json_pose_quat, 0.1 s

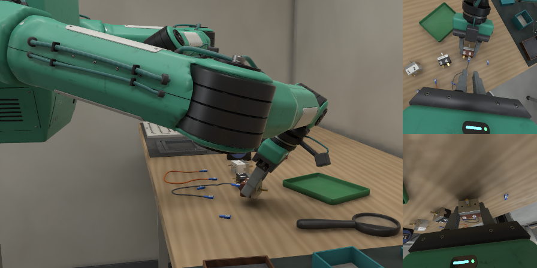R 531 -64 857, -43 25 -86, -50 -87 0, 45. L 442 -27 974, 44 -25 -86, -50 -87 0, 15. Camera 349 -927 1150, 8 98 -20, 100 -9 -1
{"right": {"position": [0.531, -0.064, 0.857], "rotation": [0.069, -0.933, 0.250, 0.251], "gripper": 0.045}, "left": {"position": [0.442, -0.027, 0.974], "rotation": [0.067, 0.932, -0.249, 0.254], "gripper": 0.015}}

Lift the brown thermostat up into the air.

{"right": {"position": [0.526, -0.062, 0.883], "rotation": [0.068, -0.933, 0.249, 0.252], "gripper": 0.035}, "left": {"position": [0.459, -0.036, 0.954]}}
